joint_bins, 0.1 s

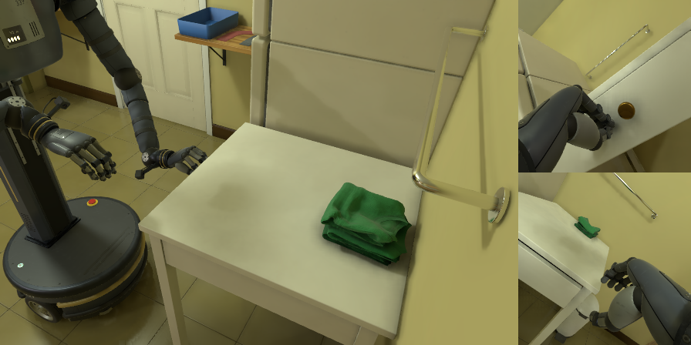R joints 49 60 -87 135 -12 -74 90, 469 -185 884, 44 1 -90, 90 3 44, 51, tips 15 14 125, 21 80 125, 4 80 125, -13 80 122, -28 83 110. L joints 20 14 -63 56 -107 -62 144, 588 92 721, 93 -8 -37, -37 3 -93, 0, tips 12 -37 123, 21 -44 124, 4 -47 124, -12 -51 122, -27 -53 110. Torso joints 685. Base. Camera 1050 -683 1422, -27 74 -61, 93 36 4

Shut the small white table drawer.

128 128 128 128 128 128 128 137 128 128 128 128 128 128 128 128 128 128 128 128 128 128 128 128 128 128 128 128 128 128 0 128 128 128 128 128 128 128 128 128 128 128 128 128 128 128 128 128 128 128
